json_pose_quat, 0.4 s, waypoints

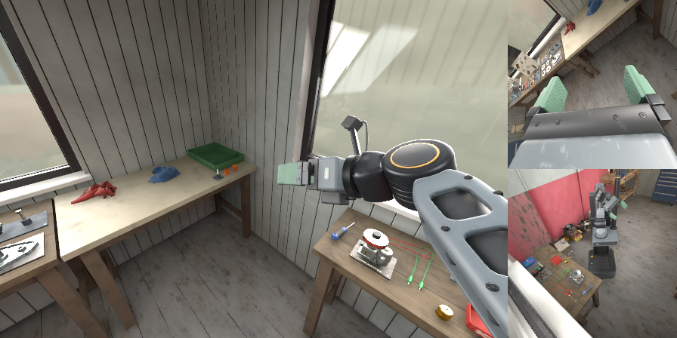R 377 127 1307, 58 70 -41, 58 -71 -40, 94. Base. Head 8 28. Camera 29 179 1507, 87 12 -47, 13 -99 0
{"arm": {"position": [0.377, 0.127, 1.307], "rotation": [0.337, -0.821, -0.177, -0.425], "gripper": 0.094}, "base": [0.000, 0.000, 0.000], "head": [0.134, 0.491]}

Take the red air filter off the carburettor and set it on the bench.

{"arm": {"position": [0.379, 0.127, 1.306], "rotation": [0.338, -0.821, -0.177, -0.425]}, "base": [0.108, -0.003, -0.051]}
